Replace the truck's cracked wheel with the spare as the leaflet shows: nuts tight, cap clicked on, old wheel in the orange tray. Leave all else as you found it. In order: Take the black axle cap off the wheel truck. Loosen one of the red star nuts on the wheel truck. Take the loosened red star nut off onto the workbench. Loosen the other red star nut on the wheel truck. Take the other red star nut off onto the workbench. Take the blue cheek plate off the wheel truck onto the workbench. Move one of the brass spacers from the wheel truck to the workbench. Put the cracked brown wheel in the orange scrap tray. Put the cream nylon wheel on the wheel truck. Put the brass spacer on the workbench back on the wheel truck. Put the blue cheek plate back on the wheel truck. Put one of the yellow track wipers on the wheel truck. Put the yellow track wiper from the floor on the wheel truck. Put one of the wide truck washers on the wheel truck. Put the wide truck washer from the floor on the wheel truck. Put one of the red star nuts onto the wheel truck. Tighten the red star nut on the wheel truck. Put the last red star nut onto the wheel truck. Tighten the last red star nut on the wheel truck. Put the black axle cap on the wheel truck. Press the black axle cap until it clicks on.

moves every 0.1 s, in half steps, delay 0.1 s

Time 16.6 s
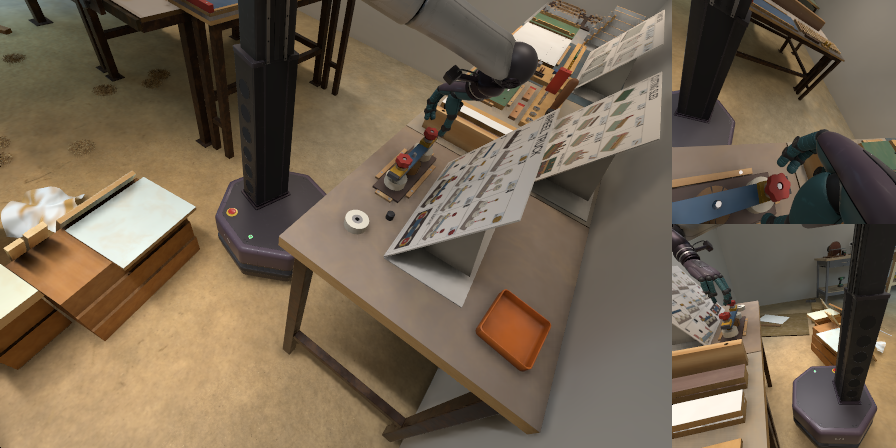C552 R584614428499600498485502599054t515513624i523581626m506581625r490540566l478539560e509533395

R507512521503568496500
R503508508502540498500
R499504504502520498500
hold
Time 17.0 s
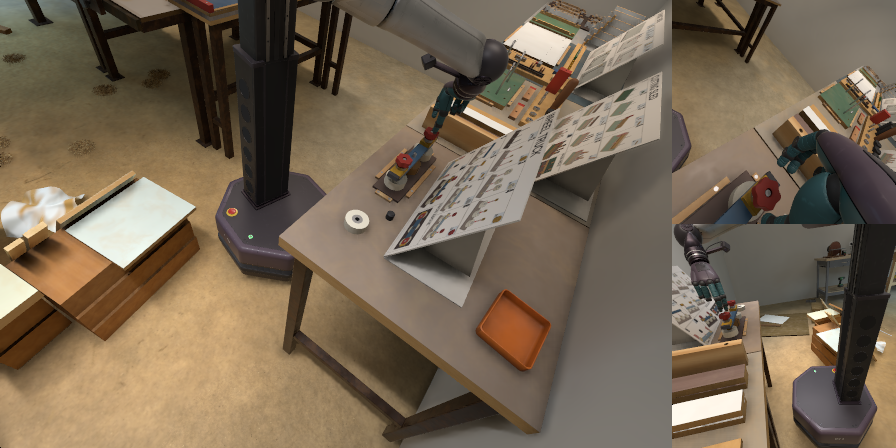C552 R586616432499600500530500596054t515513624i523581626m506581625r490540566l478539560e499536394

hold
hold
R498516502
R498530500
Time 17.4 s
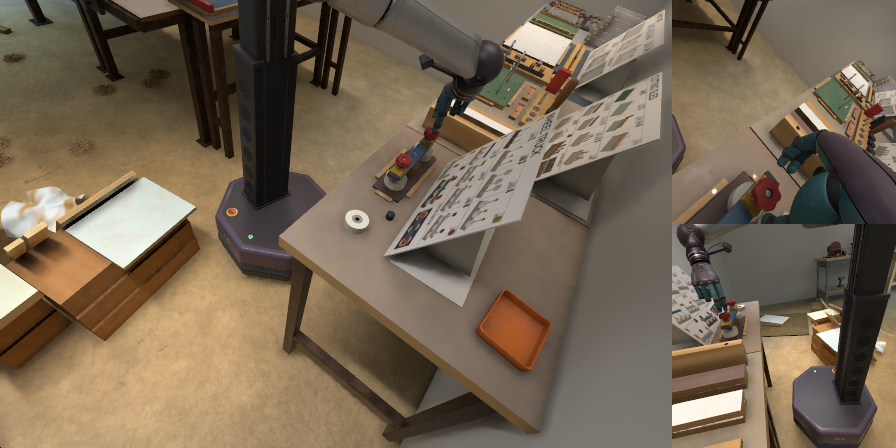C552 R586616432500600500533500595054t515513624i523581626m506581625r490540566l478539560e498536394

R498540502
R498536502
R498530502
R498520502498500500500
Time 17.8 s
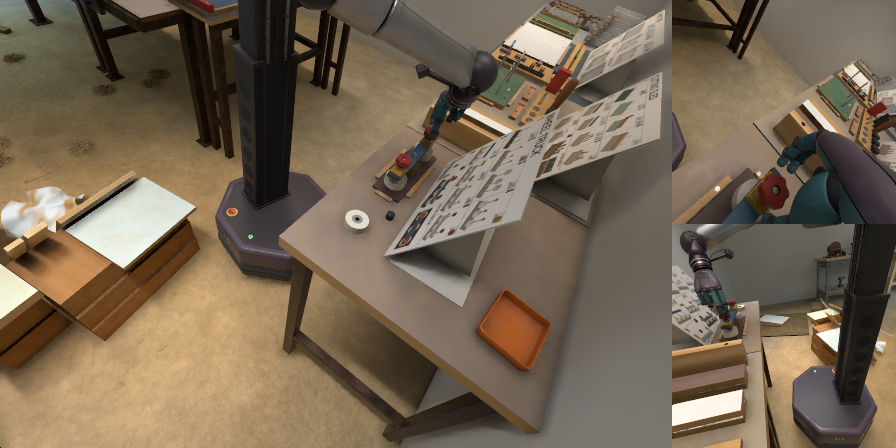C552 R586622432500600501532500595054t515513624i523581626m506581625r490540566l478539560e499539395

hold
R500504500
hold
R498500500
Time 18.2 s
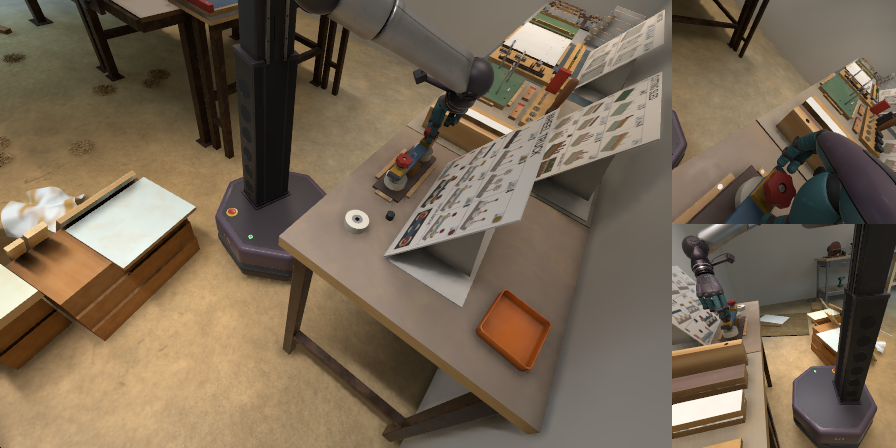C552 R586625433500600500532500595054t515513624i523581626m506581625r490540566l478539560e500540395

hold
hold
Rt500512500i500488500m500489501
hold
Rt500511500i500487500m500488500
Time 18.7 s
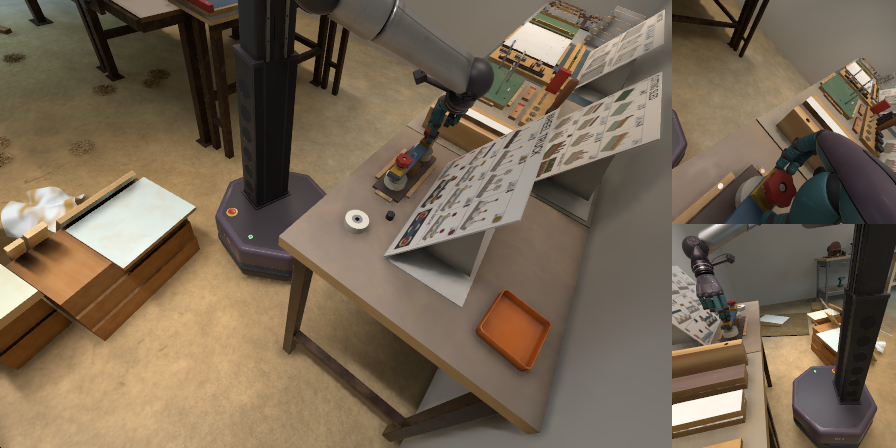C552 R586625432500600500532500595042t515518625i524575626m506575626r490540566l478539560e500541395

Rt500509500
Rt500504499i500496499m500497499
Rt501515496i499492497m500493497r500500498l501501498
Rt502525492i498487496m500488495r500500497
Rt502527491i498485496m499486495r500500497l501500497
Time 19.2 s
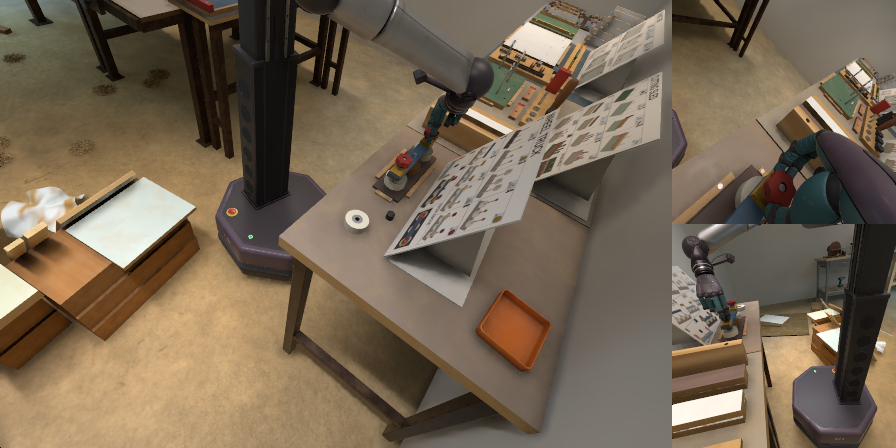C552 R586625432500600500532500595031t515523624i524569626m506570626r490540565l479539559e500540395

R498498502500474500500t502528491i498483496m499485495r500500497l501500497
R498498502500426500500r500500497
R500498502500384500500i498483495r500500497l500500498
R498498502500360500500r500500497l500500498
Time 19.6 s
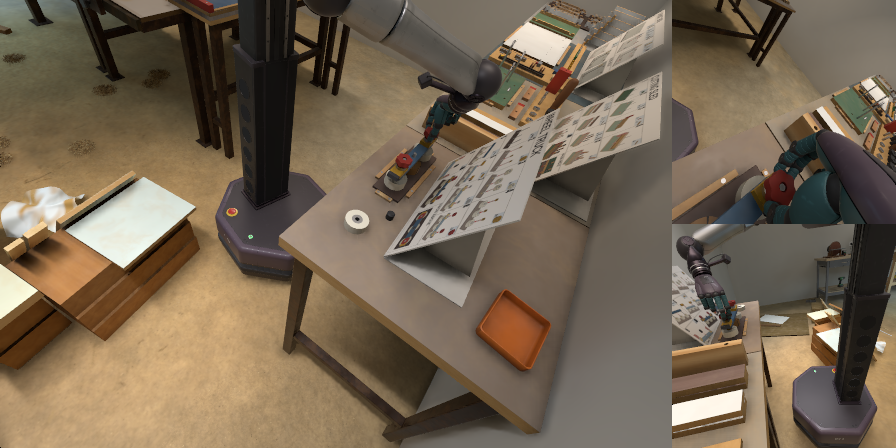C552 R586625432500600499510500600030t519524624i524569626m505569625r490540561l479540555e503541396

R498498502500352502500t495528491m501487495l500500498
R498498502500350502500r500501498l500501498
R498498500500350502500e619480554
R500498502500350502500
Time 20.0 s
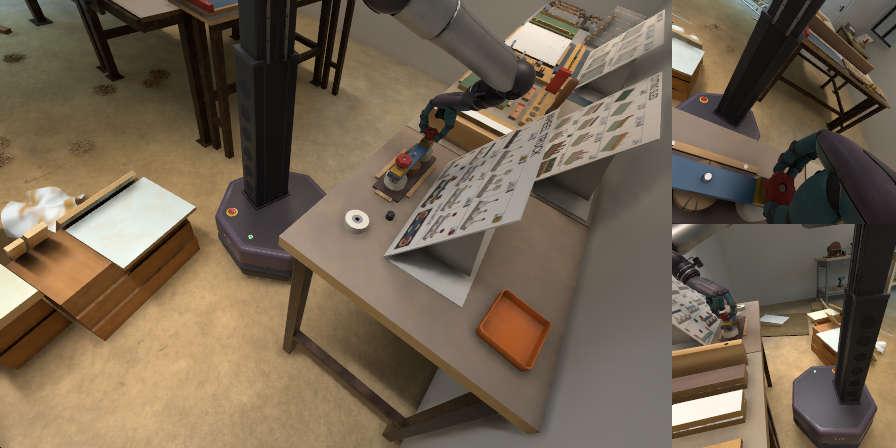C552 R586625432500600500431501572030t517524624i524568626m506569625r490541558l479540553e526538402

R500498502500350502500r500501498l500501499
R499498504500350500500
R498498502500352500500
R498498502500352500500r499502499l500501499
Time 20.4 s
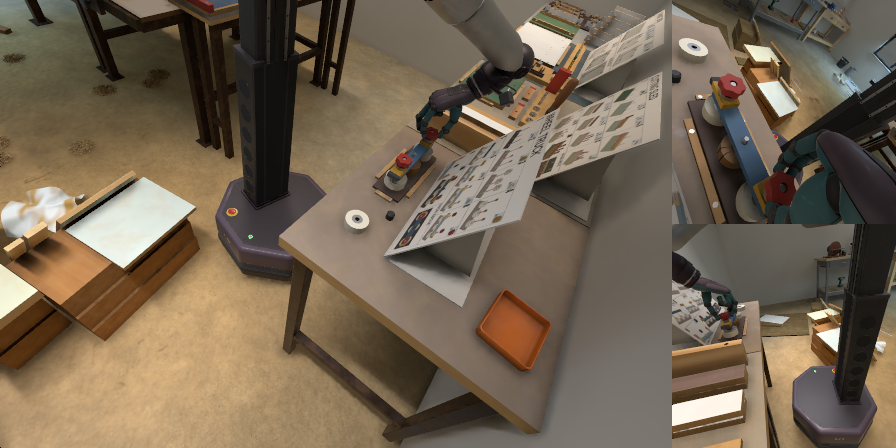C552 R586625432500600500400500493030t516524624i525568626m506570625r490542556l478541552e541533409

R498498502500350500500e523446511
R497498504500350500500
R495498503500350500500
R495498503498352500500
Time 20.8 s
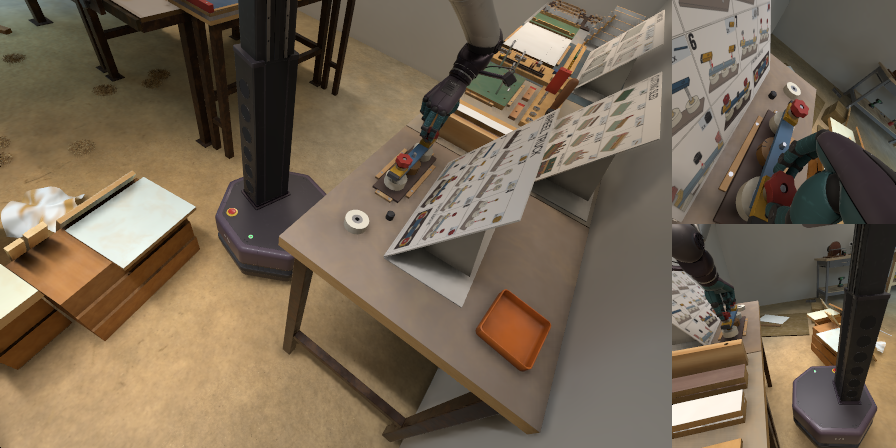C552 R587625432500600500442500419030t515524624i525568626m506570625r490543556l478542551e546523411

R496498501498352500500e480428487
R496498501500352500500
R496498501500352500500e451428473
R496498501500350500500
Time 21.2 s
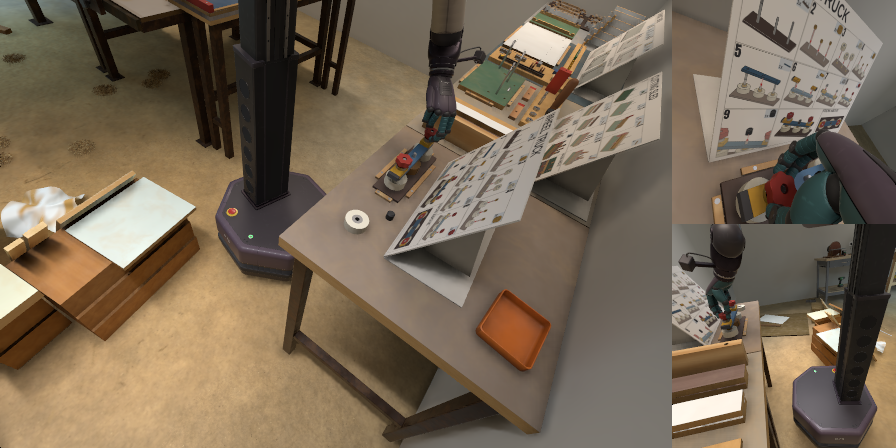C552 R587625433500600500525500403030t514523624i524567625m506569625r490543556l478542551e543511410

R496498501500350498500e430436468
R496498501502350498500i497487496
R496498501502352498500e407466458
R496496499502352500500
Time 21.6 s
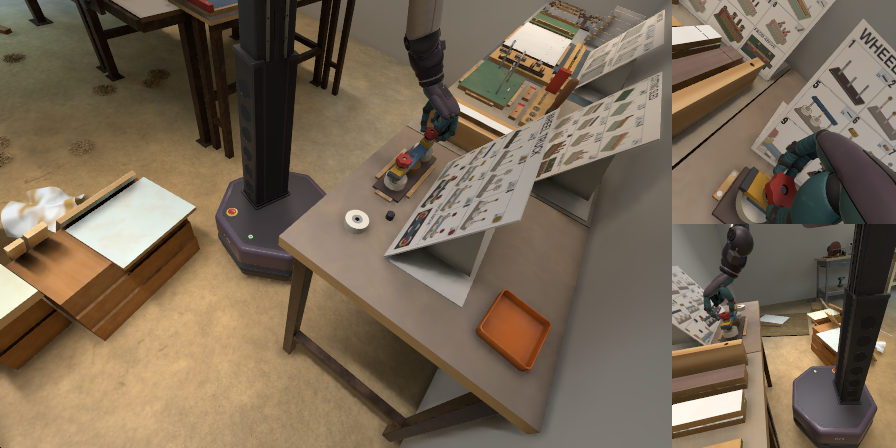C552 R587625433500600500591500458030t513523624i524566625m506569625r490543556l478542551e533500405

R496498499500350500500
R494498499500350500500
R494498497500352498500t503530490e400596451
R495498495500352500500
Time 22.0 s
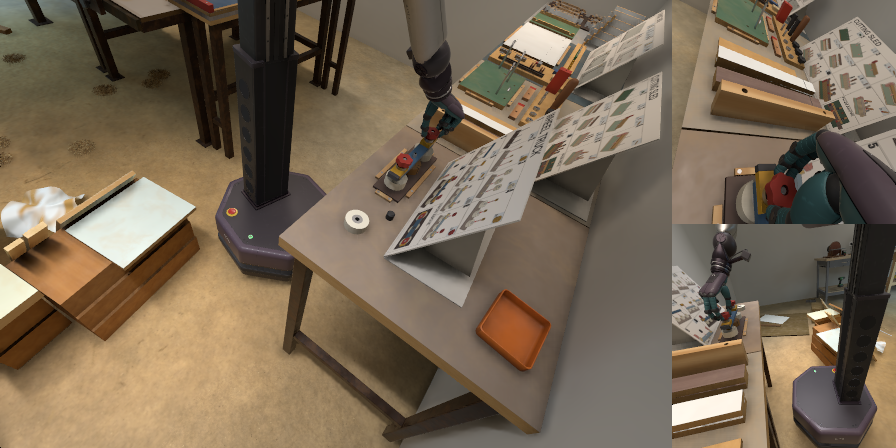C552 R587625433499600499590501543030t513522625i523566625m506569625r490543556l478542551e517501398

R497498495502352500500
R498498498502352500500
R498498498504352501500
R498498500504352503500
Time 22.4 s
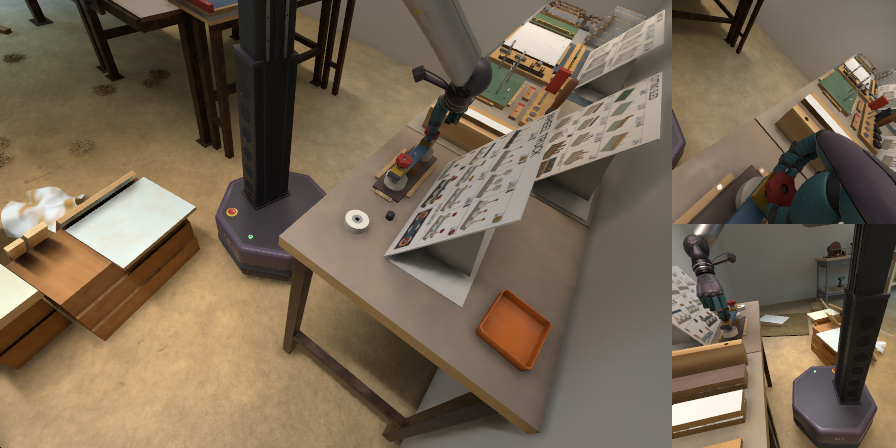C552 R586625433500600498524502597030t515523624i523568625m506569625r490543556l478542551e514516395

R500498500502352502500
R500498502502352502500
R500498502500352502500
R500498502500352502500
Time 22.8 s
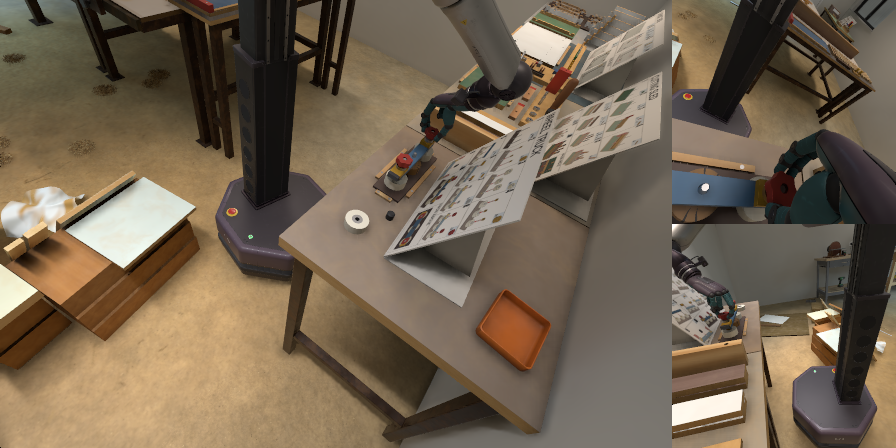C552 R586625432501600500441501581030t515523624i523568625m506569625r490543556l478542551e532521402

R499498504500350502500e588486563
R497498504499350504500
R497498504499378504500
R497498504500424502500
